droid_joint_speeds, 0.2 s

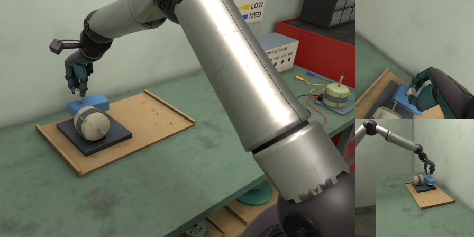R joints 17 53 -6 61 15 30 -14, 737 -217 133, 0 1 -100, 96 -26 -1, 14, tips 15 30 124, 24 59 125, 6 58 125, -10 43 56, -22 42 51. Torso joints 679. Camera 72 363 585, 43 -73 -53, -84 -54 6

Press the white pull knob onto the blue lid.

[0.00, 0.04, 0.01, 0.00, 0.00, -0.04, -0.01, 1.00, 0.000, 0.000, 0.000, 0.000, 0.000, 0.000, 0.000, 0.000, 0.000, 0.000, 0.000, 0.000, 0.000, 0.000, 0.000, 0.000]
